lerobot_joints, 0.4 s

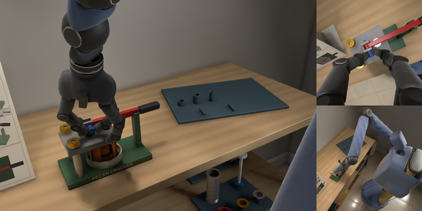R joints 131 -17 -101 108 -67 12 -26, 515 350 129, 36 2 -93, -44 -88 -19, 26, tips 0 -14 178, 15 18 178, -15 51 178. Torso joints 570. Camera -75 464 481, 79 -40 -46, -47 -88 -4
{"j1.pos": 130.7, "j2.pos": -17.1, "j3.pos": -101.2, "j4.pos": 107.7, "j5.pos": -67.1, "j6.pos": 11.7, "j7.pos": -25.9, "grip.pos": 17, "thumb_x.pos": 0.0, "thumb_y.pos": -13.6, "thumb_z.pos": 177.5, "index_x.pos": 15.2, "index_y.pos": 18.4, "index_z.pos": 178.3, "middle_x.pos": -15.2, "middle_y.pos": 51.4, "middle_z.pos": 178.2, "t1.pos": 570.2}

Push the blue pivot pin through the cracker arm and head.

{"j1.pos": 130.8, "j2.pos": -17.0, "j3.pos": -101.2, "j4.pos": 107.7, "j5.pos": -67.2, "j6.pos": 11.6, "j7.pos": -25.8, "grip.pos": 18, "thumb_x.pos": 0.0, "thumb_y.pos": -15.7, "thumb_z.pos": 177.7, "index_x.pos": 15.2, "index_y.pos": 20.0, "index_z.pos": 178.2, "middle_x.pos": -15.2, "middle_y.pos": 46.3, "middle_z.pos": 178.2, "t1.pos": 570.2}
